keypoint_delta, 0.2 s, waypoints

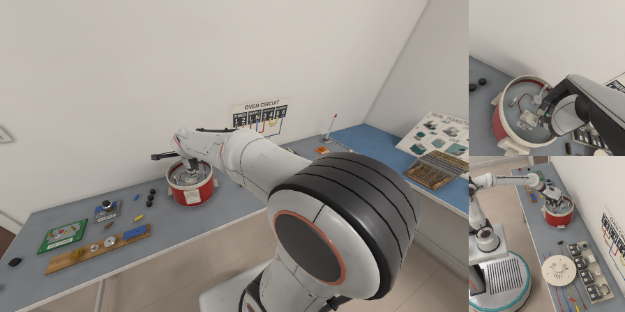R -191 507 540, 0 100 5, -22 -5 98, 8, tips 21 50 176, 34 79 178, 9 79 178, -14 60 79, -31 59 72. Camera 682, 0 61 79, 100 0 0

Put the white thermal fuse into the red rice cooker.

R492503502504498498507501483t504532487i497485494m499484492r500500500l501500500
